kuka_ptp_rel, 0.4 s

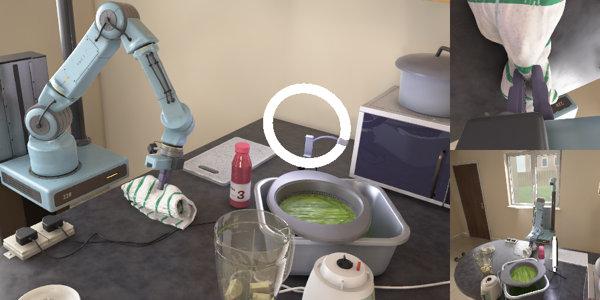R joints -29 33 -17 115 -26 45 15, 495 69 78, 0 -32 -95, 1 -95 32, 8. Torso joints 590. Camera 1325 -762 716, -54 73 -41, 80 61 3

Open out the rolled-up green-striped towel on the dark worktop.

PTP_REL {A1 -10.38, A2 8.00, A3 -3.65, A4 -4.41, A5 -7.46, A6 6.61, A7 10.47}
GRIP(0.0)
